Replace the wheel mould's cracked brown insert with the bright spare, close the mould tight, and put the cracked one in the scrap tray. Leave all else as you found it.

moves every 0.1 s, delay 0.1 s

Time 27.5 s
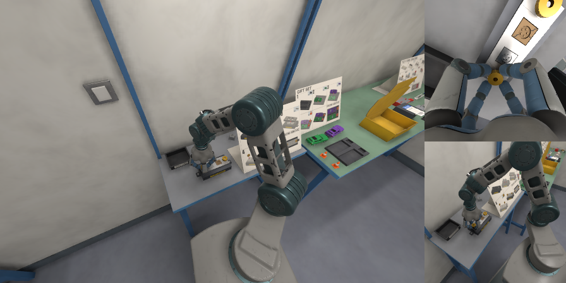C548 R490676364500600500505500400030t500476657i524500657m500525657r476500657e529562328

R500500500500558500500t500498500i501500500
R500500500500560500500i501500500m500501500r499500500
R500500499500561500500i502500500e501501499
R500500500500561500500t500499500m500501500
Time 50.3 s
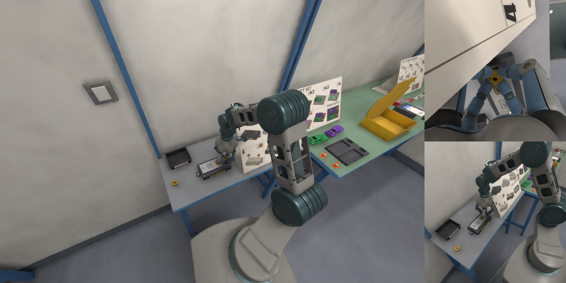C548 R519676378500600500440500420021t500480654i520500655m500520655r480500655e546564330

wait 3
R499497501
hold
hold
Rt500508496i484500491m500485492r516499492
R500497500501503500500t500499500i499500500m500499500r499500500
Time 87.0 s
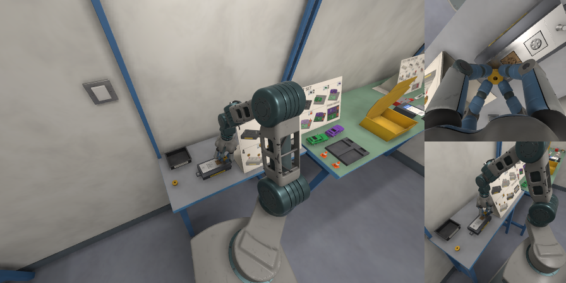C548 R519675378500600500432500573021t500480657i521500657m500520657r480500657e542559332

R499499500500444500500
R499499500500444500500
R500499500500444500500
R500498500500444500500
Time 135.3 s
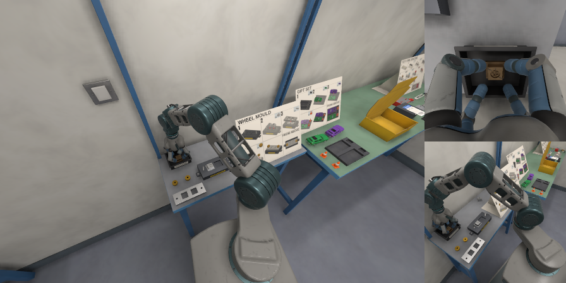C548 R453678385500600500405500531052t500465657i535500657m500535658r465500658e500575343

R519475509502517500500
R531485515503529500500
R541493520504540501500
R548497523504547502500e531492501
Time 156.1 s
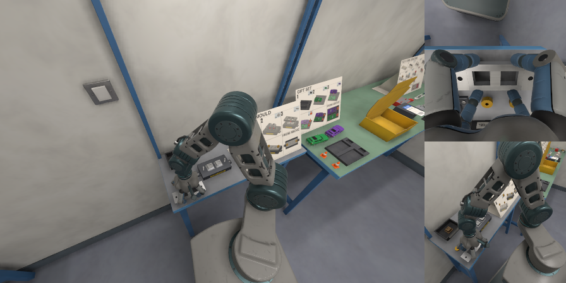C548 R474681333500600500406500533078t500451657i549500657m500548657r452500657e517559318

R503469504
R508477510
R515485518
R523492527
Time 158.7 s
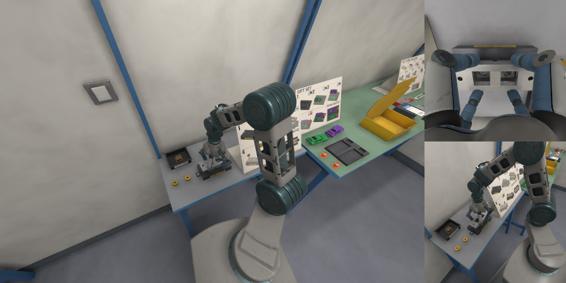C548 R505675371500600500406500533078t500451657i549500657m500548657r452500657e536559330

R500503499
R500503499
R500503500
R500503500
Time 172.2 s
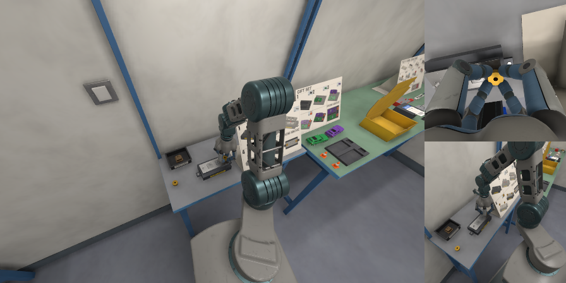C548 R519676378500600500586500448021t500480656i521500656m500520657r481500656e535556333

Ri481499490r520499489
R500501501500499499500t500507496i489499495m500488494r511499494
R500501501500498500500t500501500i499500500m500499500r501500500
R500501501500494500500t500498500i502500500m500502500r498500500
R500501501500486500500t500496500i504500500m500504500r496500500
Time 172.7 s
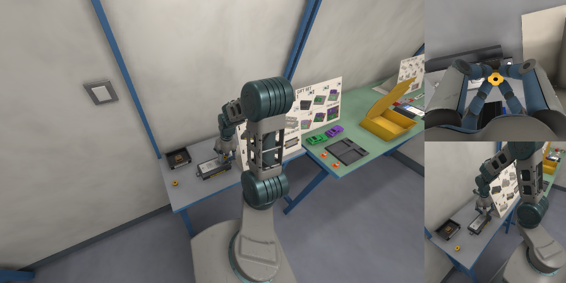C548 R519676378501600500587500450023t500479657i522500657m500522657r480500657e535556333

R500502501500473500500
R501501501500457500500i502500500
R501500500500445500500i500500499
R500499500500440500500i499500500
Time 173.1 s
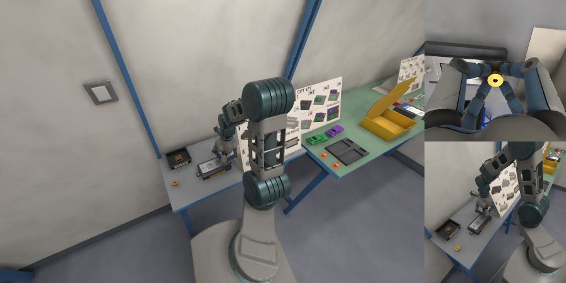C548 R519676378501600501600499496030t500476656i525500657m500525657r476500657e536557333

R500500500499440499500r499500500
R500500500499440499500t500499500i501500500
R500500500499440500500i501500500
R500500500500440500500t500498501i502500501m500501501r499500501e508504499
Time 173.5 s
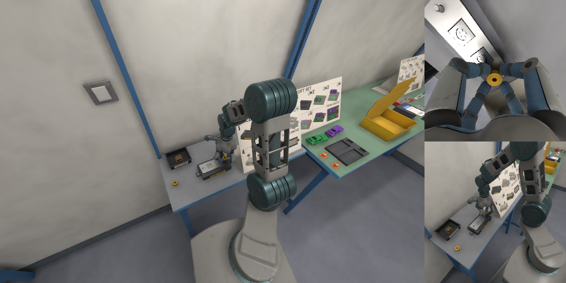C548 R519676378501600500566499575031t500475656i525500656m500525657r475500657e538558333

R500500500500440500500r498500501
R500500499499440500500
R500499500499440500500m500501500
R500500500499440500500
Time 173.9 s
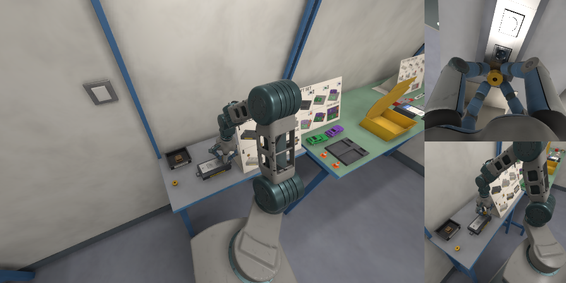C548 R519676378501600500484500599033t500474657i526500657m500526658r474500658e540559333

R500500500500440500500
R500500500500440500500
R500500500500440500500
R500500500499440499500
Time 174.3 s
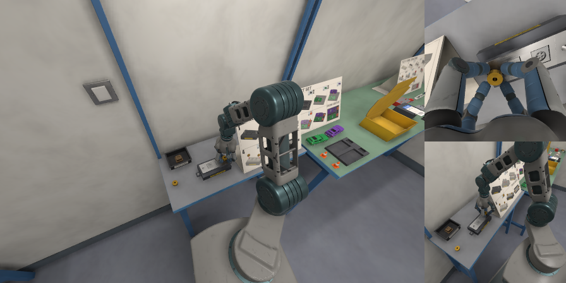C548 R519676378500600501413500550034t500474657i526500657m500527657r474500658e542559332

R500500500499440499500
R500499500500440500500
R500499500500440500500
R500500500500440500500
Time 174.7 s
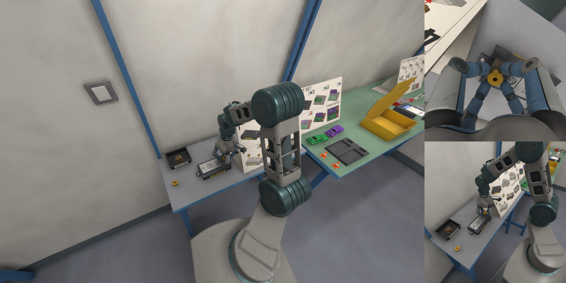C548 R519676378501600500406501465034t500474657i526500657m500527657r473500658e543560332

R500501500500451500500
R500500500500474500500
hold
hold
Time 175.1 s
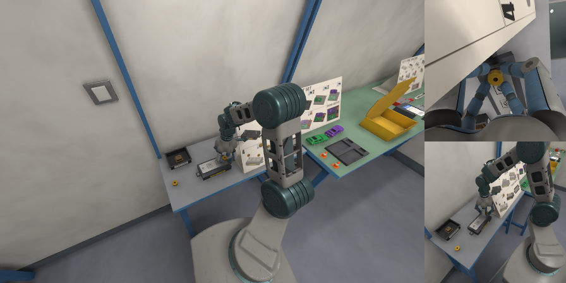C548 R519676378501600500440501420034t500474657i526500657m500527657r473500658e543560332

Rt500504500i495500500m500495500r505500500
R500500500500503500500
R500500500500509500500t500505500i495500500m500495500r505500500
R500500500500517500500t500505500i498500500m500495500r505500500
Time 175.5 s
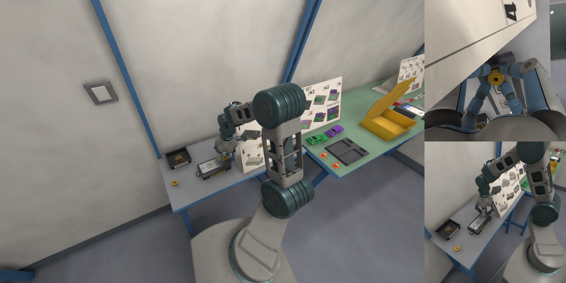C548 R519676378501600500437501422027t500477657i523500658m500523658r477500658e543560332

R500500500500534500500t500503498i494500497m500494497r506500497e502501499
R500500500500551500500t500506496i487500494m500488494r511500494
R500500500500559500500t500510494i481500490m500482490r517500491
R500500500500560500500t500512494i479500489m500480489r519500489
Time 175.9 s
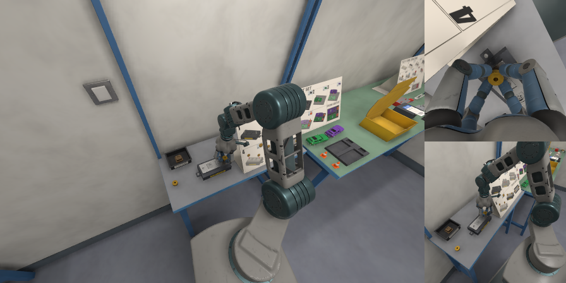C548 R519676378501600500405501468023t500479656i522500657m500521657r480500657e542560332

R500499500501561500500i479500488m500480489r519500489
R500499500501561500500
R499499500500561500500i479500489r519500490
R499498500500560501500
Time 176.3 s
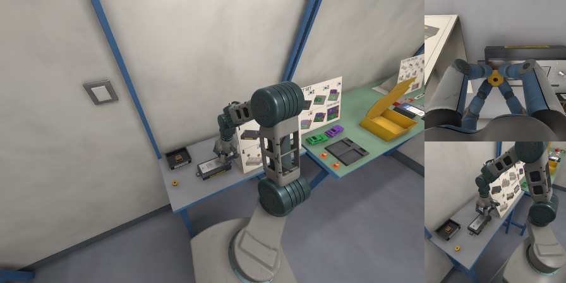C548 R519676378501600500416501554021t500480656i521500657m500520656r480500656e541559333

R500498500501560500500
R499499500501561500500
R499499501501561500500
R499498501501560501500e499499500
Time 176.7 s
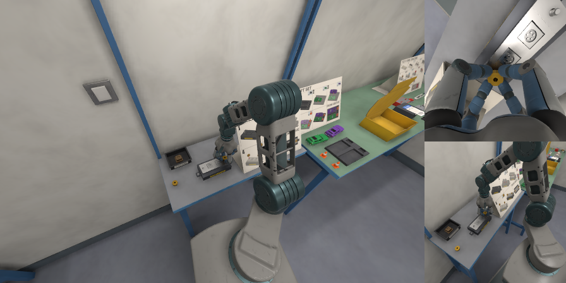C548 R519676378501600500489500599021t500480656i521500657m500520656r480500656e539558333

R499498501500560500500
R500498501500561500500
R500499501501561500500
R500498501502561500500
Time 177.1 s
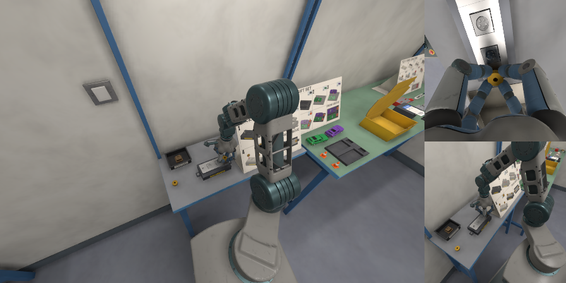C548 R519676378501600499571500571021t500480656i521500656m500520656r480500657e538558333

R500498501501561500500
R500498501501561500500
R500498501501560500500e497499499
R500498501501556500500
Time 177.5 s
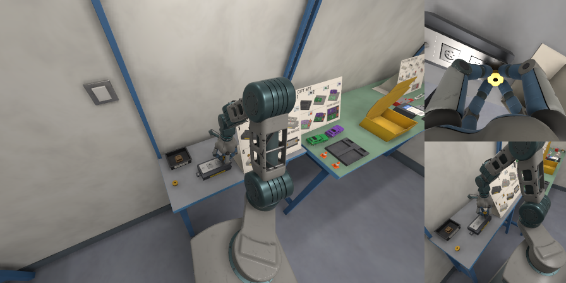C548 R519676378501600500599499490021t500480656i521500657m500520656r480500656e536557333

R500498501501536500500
R500498501500514500500
hold
hold
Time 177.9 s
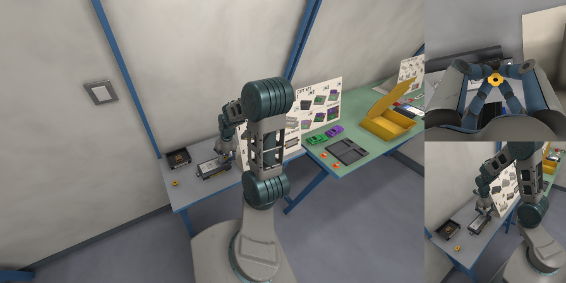C548 R519676378501600500586499449021t500480656i521500657m500520657r480500656e535557333

Rt500508496i484500492m500485492r515500492
R500498501501496500500t500503499i495500498m500495498r505500498
R500498501501489500500t500499500i501500500m500501500r499500500
R500498501500480500500t500497500i503500500m500503500r497500500
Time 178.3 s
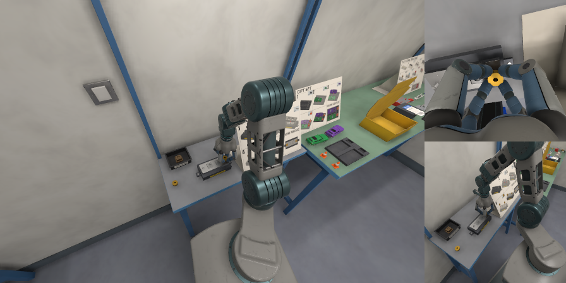C548 R519676378501600500588500452023t500480656i521500657m500522657r479500657e535556333

R501499501500463500500t500497500
R501500500500448500500
R501500499499441499500i501500500
R500500499499440499500
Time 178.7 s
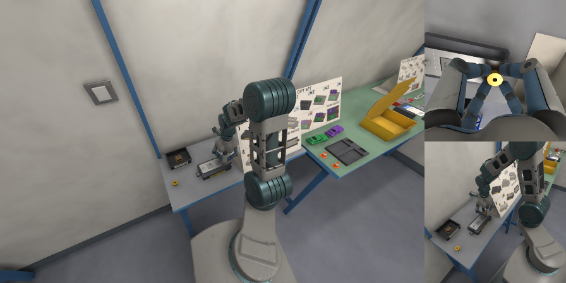C548 R519676378500600501600499509028t500476656i524500657m500524657r476500657e537557333

R500500500500440500500t500501500
R501500500499440500500
R500500500499440500500
R499500500499440500500
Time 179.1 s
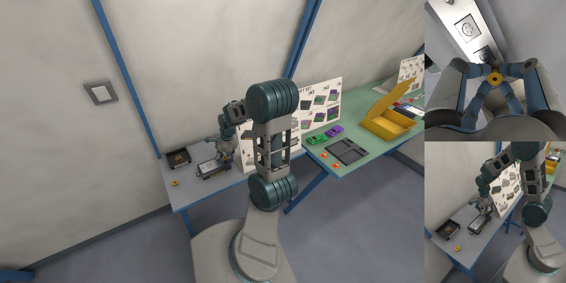C548 R519676378501600500556499583028t500477656i524500657m500524657r477500657e538558333

R500500500500440500500
R501500500500440500500e507504499
R500500500499440500500
R500500500499440500500
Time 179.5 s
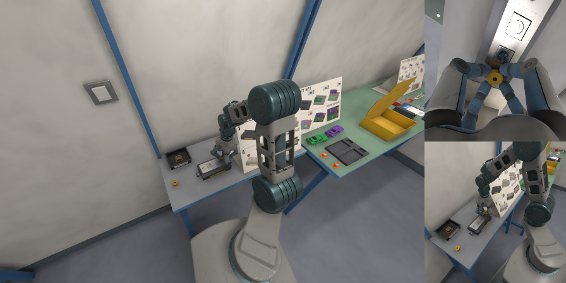C548 R519676378501600500471500596028t500477656i524500657m500524657r476500657e541559333

R499500500500440500500
R500500500500440500500
R501499501500440500500
R500500500500440500500
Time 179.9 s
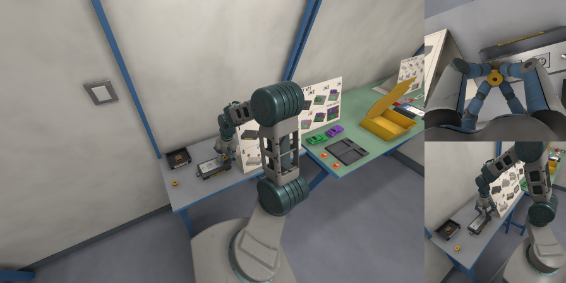C548 R519676378500600500408500539028t500477656i524500657m500524657r476500657e542559332

R500500500500440499500
R500500500500440499500
R500500500499440500500t500499500i501500500m500501500r499500500
R500500500499444500500t500498500i502500500m500502500r498500500
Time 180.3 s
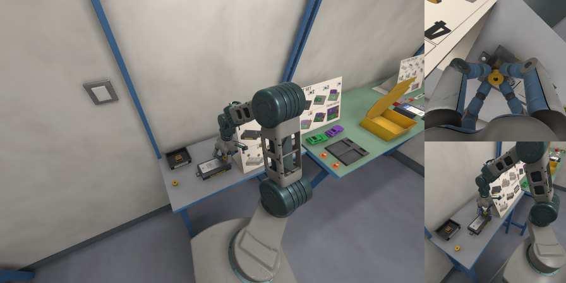C548 R519676378501600500412501453028t500477656i524500657m500524657r476500657e543560332

R500500500500464500500t500497501r497500501
Rm500502501
R500500500500498500500t500498501
hold
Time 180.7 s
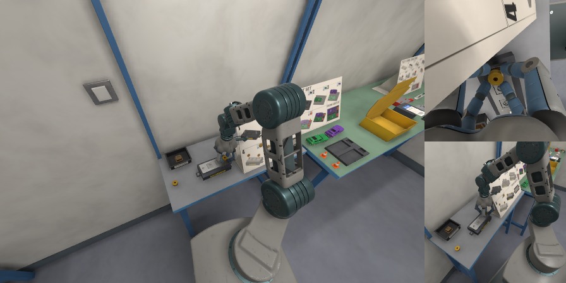C548 R519676378501600500440500420033t500474657i526500657m500526657r474500657e543560332

hold
R500499500500501500500t500505500i496500501m500495500r505500500
R500499500501503500500
R500500500501508500500t500505500m500494500r505500500
R500500500500517500500t500502500i498500500m500498500r502500500
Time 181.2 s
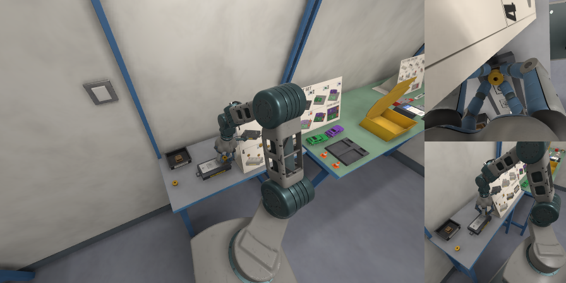C548 R519676378501600501437501422026t500478657i523500658m500523658r478500658e543560332

R500500500500534500500t500503498i494500497m500494497r506500497e501501500
R500501500500551500500t500508496i486500493m500486493r513500493
R500500500500559500500t500513493i479500488m500479488r520500489
R500500500500561500500t500513493i478500488m500478488r521500489
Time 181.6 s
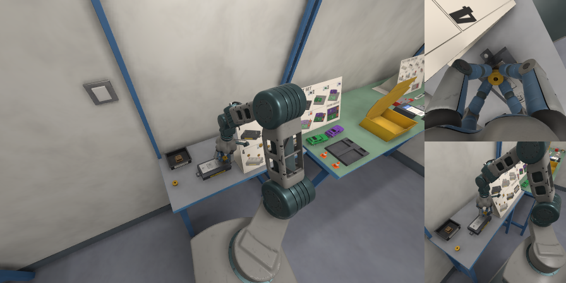C548 R519676378501600500405501468023t500479657i522500657m500521657r480500657e542560332

R500499500501561500500i479500489m500479489
R500499500501561501500t500512494
R499499500500560501500
R499499500500560500500
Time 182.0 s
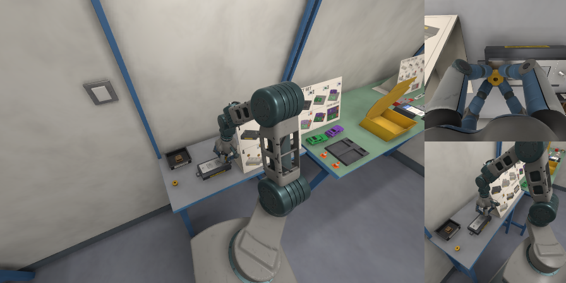C548 R519676378500600501416500554022t500480656i521500657m500521657r480500656e541559333

R499499500500561500500
R499499500501561500500e499499499
R499499501501560500500
R500499501501560501500
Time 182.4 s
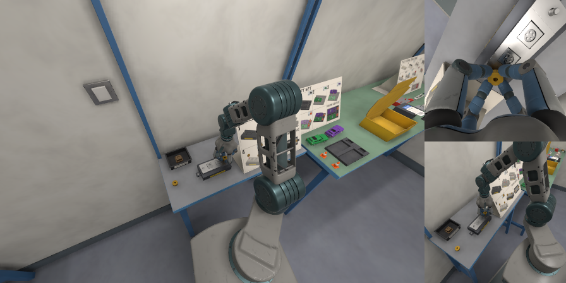C548 R519676378501600500489500599022t500480656i521500657m500521657r480500656e540559333

R499499501501561501500
R500499501500561500500
R500499501500561500500
R500499501501561500500
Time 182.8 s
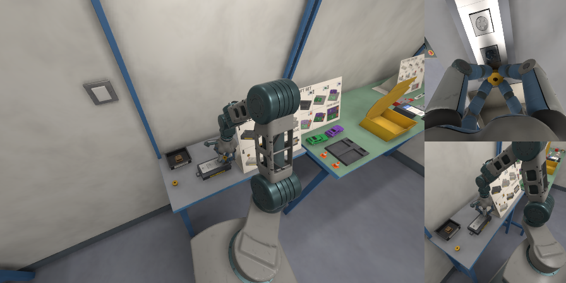C548 R519676378501600500571500571022t500480656i521500657m500521657r480500657e538558333

R500499501501561500500
R500499501501560500500
R500499501501560500500
R500499501501557500500e497499499
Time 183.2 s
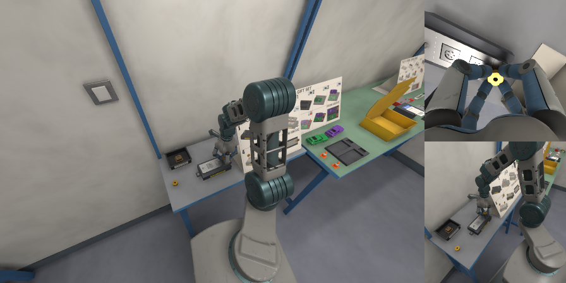C548 R519676378501600500599499490022t500480656i521500657m500521657r480500657e535557333

R500499501501536500500
R500499501500514500500
hold
hold
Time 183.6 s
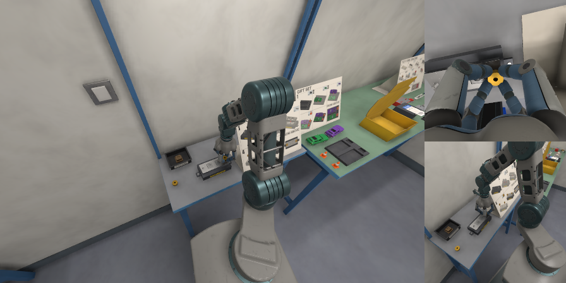C548 R519676378501600500585499448022t500480656i521500657m500521657r480500657e535557333

R500499501501498500500t500509496i485500492m500484492r515500492
R500499501501496500500t500503499i495500498m500495498r505500498
R501499501500489500500t500499500i501500500m500501500r499500500
R501499501500479500500t500497500i503500500m500503500r497500500
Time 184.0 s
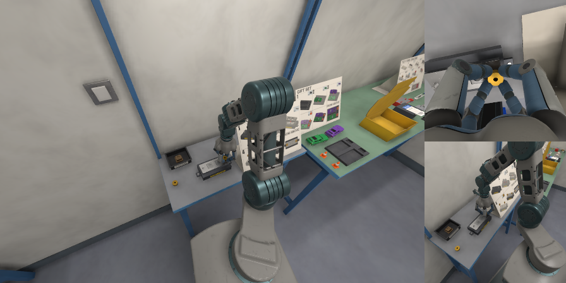C548 R519676378501600500587500451023t500480656i521500657m500522657r479500657e535557333

R500500501500463500500t500497500i503500500
R501500500500448500500
R501500499499441499500t500499500
R501500500499440499500
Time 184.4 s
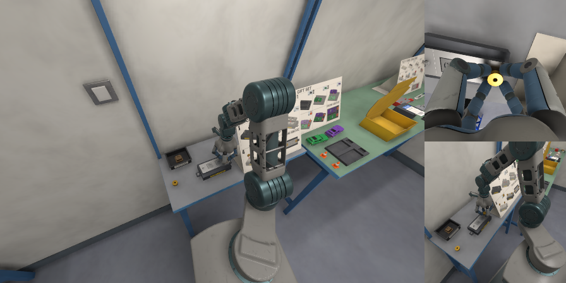C548 R519676378501600501600499509029t500476656i524500657m500524657r476500657e537557333

R499500500500440500500m500501500r499500500
R500500500500440500500
R500500500499440500500r499500500
R500500500499440500500t500499500i501500500m500501500r499500500
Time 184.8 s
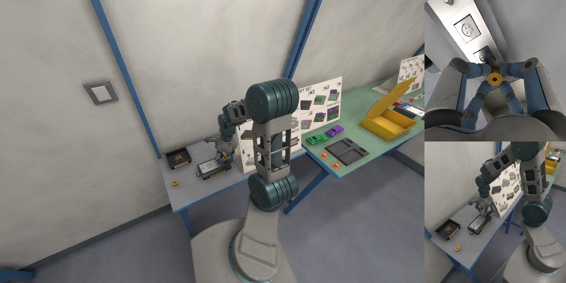C548 R519676378501600501556499583029t500476656i525500657m500525657r476500657e538558333

R500500500499440500500
R501500499500440500500e507504499
R500500500500440500500
R500500500500440500500t500499501i501500500m500501500r499500500
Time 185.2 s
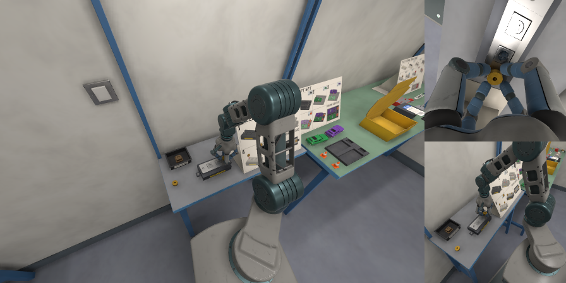C548 R519676378501600500471500596031t500475656i525500657m500526657r475500657e541559333

R499500500499440499500t500498501
R500500500499440499500
R501500500500440500500
R500500500500440500500r499500500
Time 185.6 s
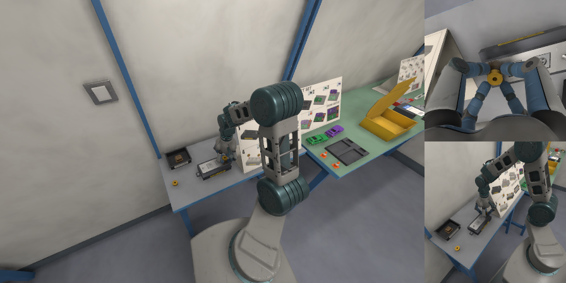C548 R519676378501600500408501539033t500474657i526500657m500526657r474500657e542560332

R499500500500440500500
R500500500500440500500
R500500500500440500500
R500499500500444499500
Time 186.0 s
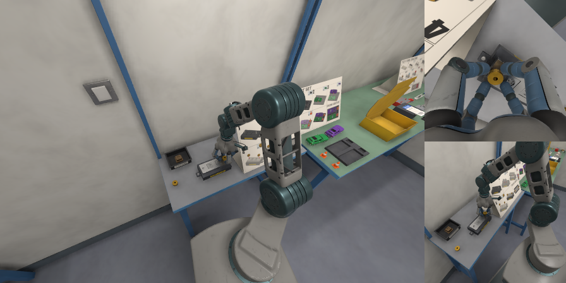C548 R519676378500600500412500453034t500474657i526500657m500526657r473500657e543560332

R500500500500464499500
R500500500
R500500500500498500500
hold
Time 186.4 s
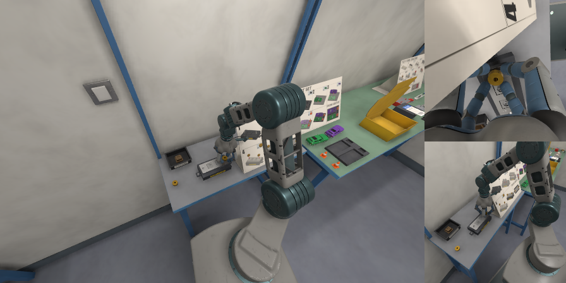C548 R519676378501600500439501420034t500474657i526500657m500526657r473500657e543560332

hold
R500500500500501500500t500504500i496500500m500496500r504500500
R500500500500503500500
R500500500500509500500t500505500
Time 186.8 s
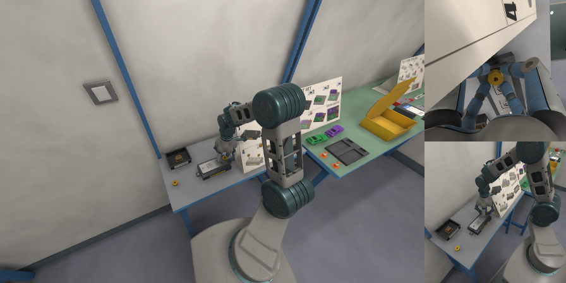C548 R519676378501600500438501421029t500476657i524500657m500524657r476500657e543560332

R500499500500517500500t500505500i496500500m500496500r504500500
R500499500500534501500i501500500m500496500r504500500e502501500
R500500500500551501500t500501500i499500500m500499500r501500500
R500500500500559500500t500506497i491500496m500491496r507500497
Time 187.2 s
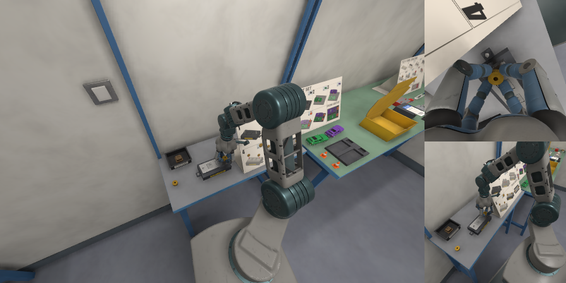C548 R519676378500600500409500458024t500479658i524500657m500522658r479500657e543560332

R500501500500560500500t500511494i482500492m500483491r515500492
R500500500501560500500t500515492i478500489m500478488r520500489
R500500500501561500500
R499500500500561500500t500513493
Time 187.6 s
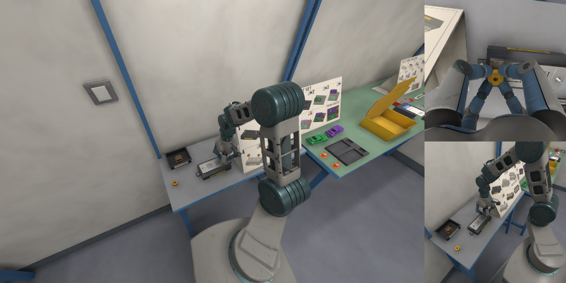C548 R519676378501600501410500544021t500480657i521500657m500521657r480500656e541559332

R499499500500561501500e499500501
R499500500500561501500m500480489
R499500500500560500500
R499499501500560500500
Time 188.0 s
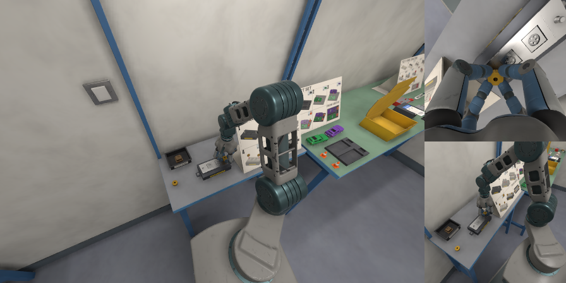C548 R519676378501600500478500598021t500480657i521500657m500520657r480500656e540559333

R499499501501561500500
R500499501501561500500
R500499501501561500500
R500500501501561501500e498499500
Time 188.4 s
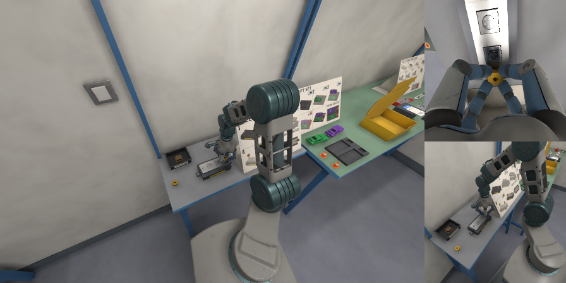C548 R519676378501600500563499578021t500480657i521500657m500520657r480500656e538558333

R500499501501560501500
R500499501500560500500
R500500501500561500500
R500499501501561500500
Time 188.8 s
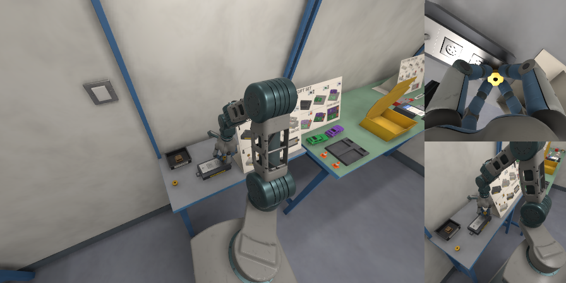C548 R519676378501600500600499500021t500480656i521500657m500520657r480500656e536557333

R500499501501557500500
R500500501500536500500
R500499501500513500500
R500499501500502500500
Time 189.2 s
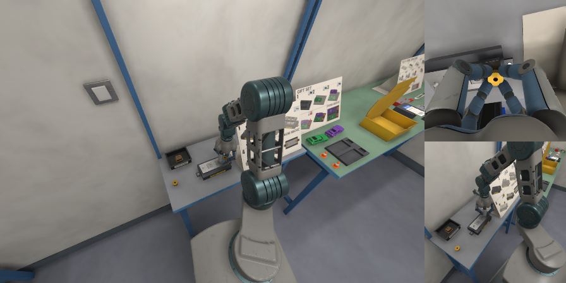C548 R519676378500600500586500449021t500480656i521500657m500520657r480500656e534556333

hold
hold
R500499501500498500500t500507497i490500495m500489495r509500495
R500499501500496500500t500501500i501500500m500501500r501500500
R500499501500489500500t500498500i502500500m500502500r498500500
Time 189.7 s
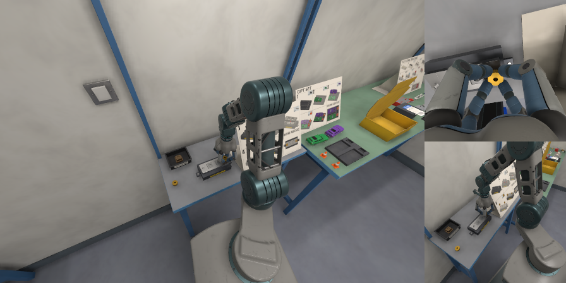C548 R519676378501600500586500449022t500480657i521500657m500521657r480500656e534556333

R501500501500480500500t500496500i504500500m500503500r496500500e506501500
R501500500500463500500
R501500500500448500500i502500500
R500500500500441500500
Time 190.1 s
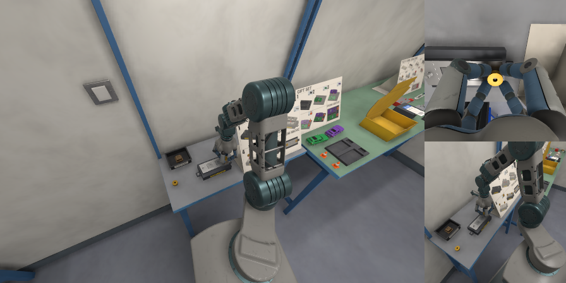C548 R519676378501600500599499487029t500476657i525500657m500524657r476500657e536557333

R500500500500440500500t500499500i501500500m500501500
R500500500500440500500t500498500m500502500r499500500
R500500499499440500500
R500500500499440500500r498500501
